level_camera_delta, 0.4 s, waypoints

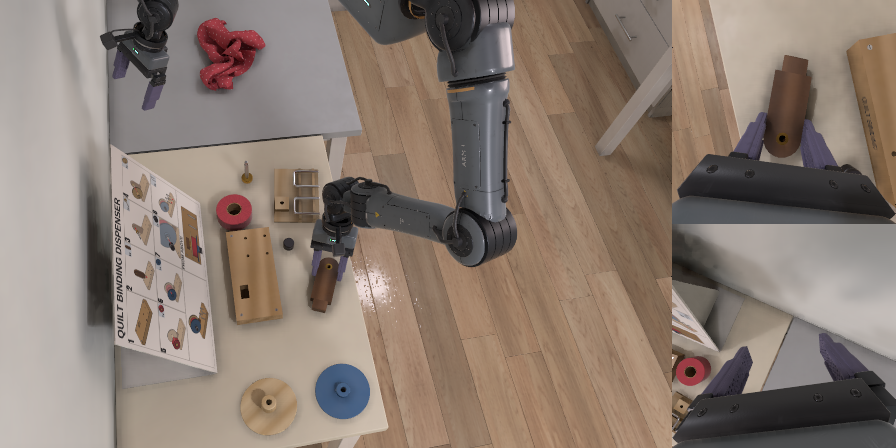R -349 1067 929, -36 91 -21, -70 -11 71, 94. L 95 1280 606, -8 91 -41, -98 1 20, 48. Base. Camera 1299, 8 87 49, 100 -9 0

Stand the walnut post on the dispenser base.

R500500500500500499500 L498490500501495505490 B500500500
